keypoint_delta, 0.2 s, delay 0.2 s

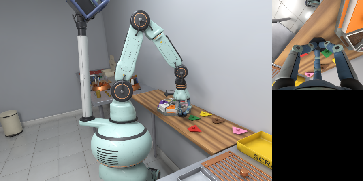R 238 451 944, 1 100 0, 77 -1 64, 9, tips 0 -10 146, 11 6 146, -13 7 146. Camera 512, -3 29 96, 100 9 0

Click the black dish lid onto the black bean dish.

R495468605506500508492500496t500511494i484491490m516492491
